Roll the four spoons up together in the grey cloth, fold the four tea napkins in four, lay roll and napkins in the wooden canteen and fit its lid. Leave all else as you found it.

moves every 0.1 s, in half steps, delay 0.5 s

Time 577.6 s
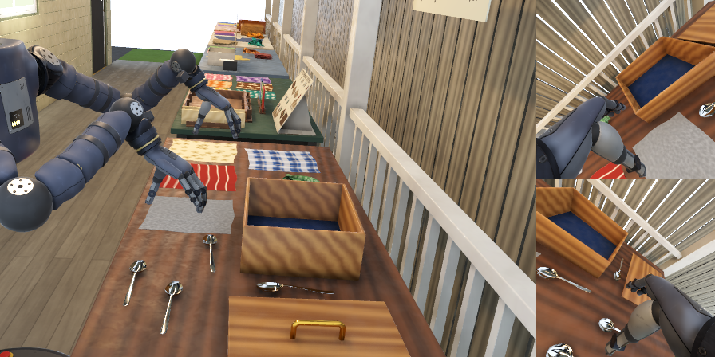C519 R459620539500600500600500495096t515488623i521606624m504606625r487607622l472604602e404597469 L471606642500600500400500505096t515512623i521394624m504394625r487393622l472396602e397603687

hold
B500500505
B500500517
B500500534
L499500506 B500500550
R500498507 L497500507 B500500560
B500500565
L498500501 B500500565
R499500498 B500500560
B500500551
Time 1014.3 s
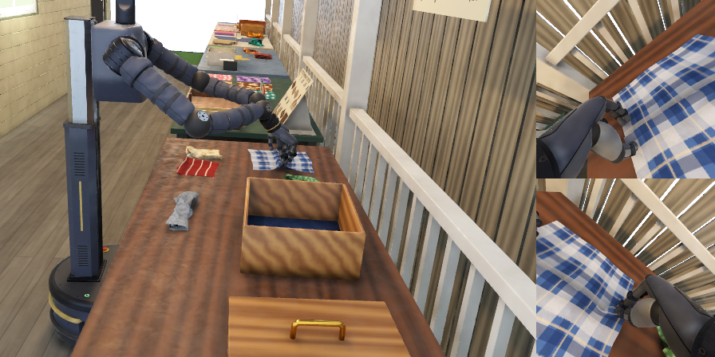C519 R531661765499600500600501509000t515541625i524546624m507551626r490543556l478541551e451616703 L525667824498600499400498490038t515480624i524427625m507427625r490460566l479461560e434609866

L500502500
hold
hold
Lt500494500i500505500m500505500
hold
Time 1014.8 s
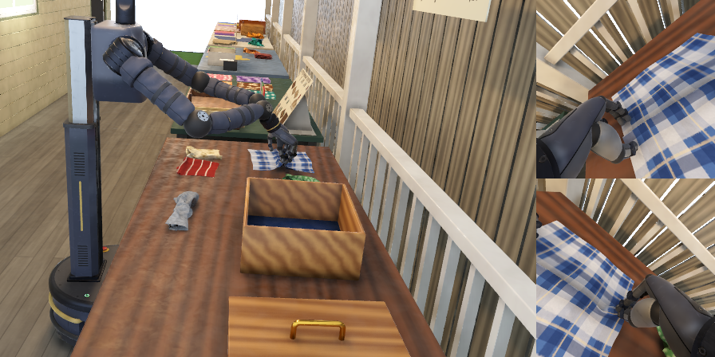C519 R531661765499600500600501509000t515541625i524546624m507551626r490543556l478541551e451616703 L525667824498600499400498491038t515480624i524427625m507427625r490460566l479461560e434609866

Li500505500
Lt500496500i500505500m500505500
L500504500t500496500i500505500m500505500
Lt500496500i500505500
Lt500496500i500505500m500505500
L498506501t500496500i500505500m500505500
Lt500496500i500505500m500505500
Lt500495500i500506500m500505500
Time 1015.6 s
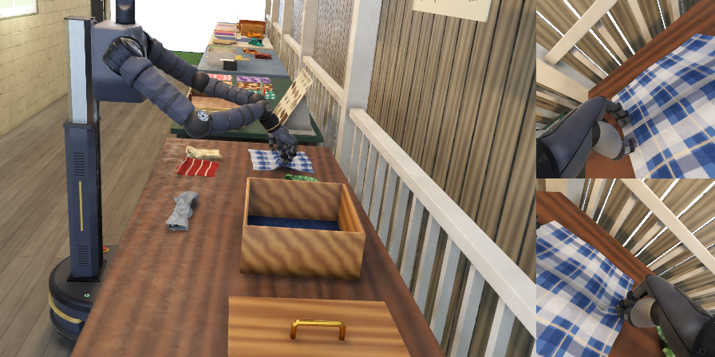C519 R531661765499600500600501509000t515541625i524546624m507551626r490543556l478541551e451616703 L525667824498600499400498490027t515474624i524432625m507432625r490460566l479461560e434609866

R500500500 Lt500495500i500506500m500505500
Lt500494500i500507500m500505500
Lt500494499i500507499m500505500
Lt500493499i499508499m500505500
Lt500493500i499507499m500505500
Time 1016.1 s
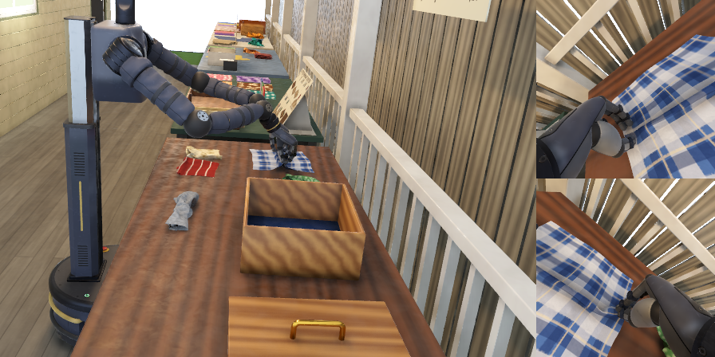C519 R531661765499600500600501509000t515541625i524546624m507551626r490543556l478541551e451616703 L525667824499600499400499490015t515469625i524439626m507440625r490460566l479461560e434609866

L500508500t500494500i499506499m500506500
Lt500497499m499504499
L498508501t501489496i499505498m499506497r500500499l500500499
Lt502482493i498507497m499508495r500500497l500500497
Lt502478492i497508496m499509495l501500497
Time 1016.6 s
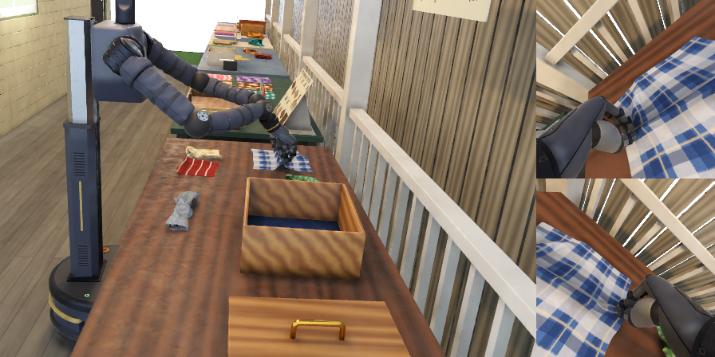C519 R530661765499600500600501509000t515541625i524546624m507551626r490543556l478541551e451616703 L525667824499600499400499490001t515463625i524447626m507447625r490460566l479461560e434609866

L500506500r500500497
Lr500500497l501499498
L501504502t503483493l501500498
Li498508497r500500497l500500498
Lr500500497l500500498
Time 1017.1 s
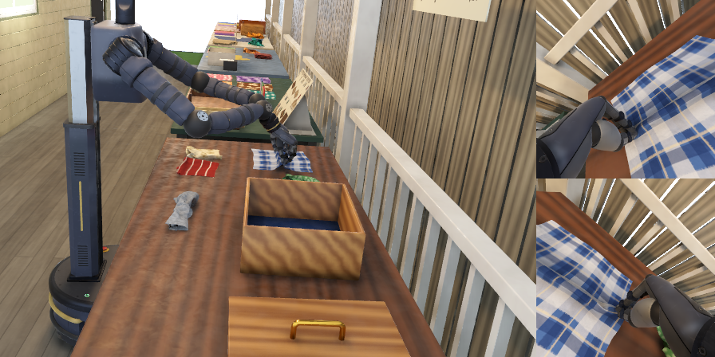C519 R530661765499600500600501509000t515541625i524546624m507551626r490543556l478541551e451616703 L525667824498600499400498491000t515461625i524453624m507450626r490460565l479461559e434609866

Ll500500498
Lr500499497l500499498
Ll500499498
hold
L500506500r500499499l500499499
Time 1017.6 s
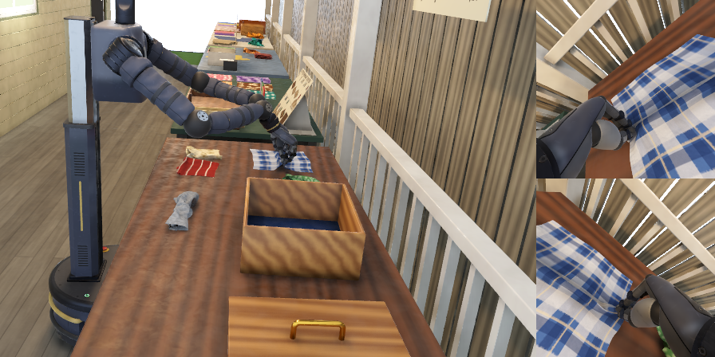C519 R530661765499600500600501509000t515541625i524546624m507551626r490543556l478541551e451616703 L525668824498600500400498491000t515457624i524452625m506451625r490460560l479460555e434609866

Ll500499499
Lr500498499
hold
L500504500
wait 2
L500498500
L501492502
L501484502500502500500
L501478502
L501476502502500499500
L501476502
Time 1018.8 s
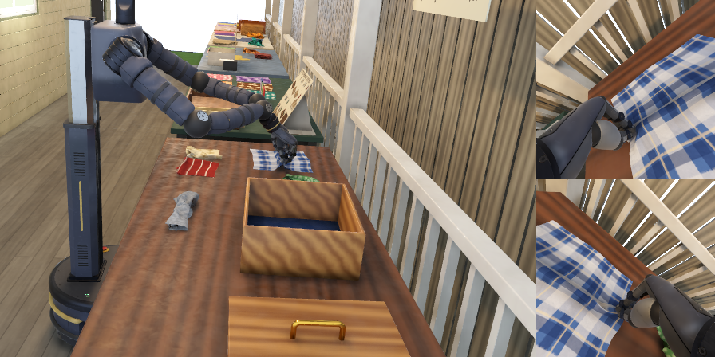C519 R530661765499600500600501509000t515541625i524546624m507551626r490543556l478541551e451616703 L525668824498600500400498491000t514457624i524453625m506451625r490458556l478458551e434609866

L500480500t501497499i499499500m500500499r499500501l501500501
L500486500r500501503l501501503
L500492500t501496499r500501505l501502504
Lt501488496i498505498m499505498r500500501l500501501
L500500500t500495499i499502499m499502499r500499498l500499498
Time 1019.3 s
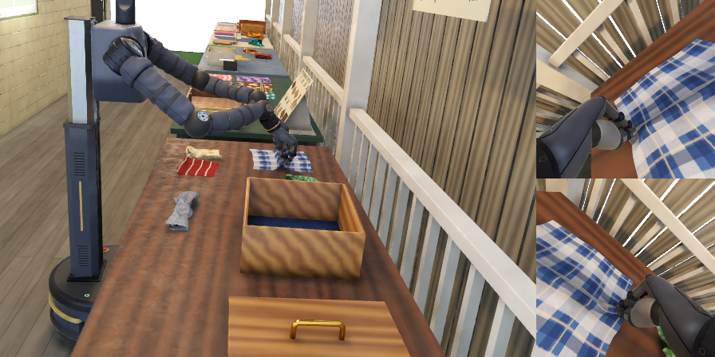C519 R531661765499600500600501509000t515541625i524546624m507551626r490543556l478541551e451616703 L525663824498600500400498491000t515457624i524453625m506451625r490458556l478458551e434608867

Lt500497499i499501499r500499498l500499499
L500500500t501499499m500501500r500500501l500500501
Lt501498499i500501500r500501503
Lr500500502
L501500494t501504500i501495501m500494500r500500502l500500502
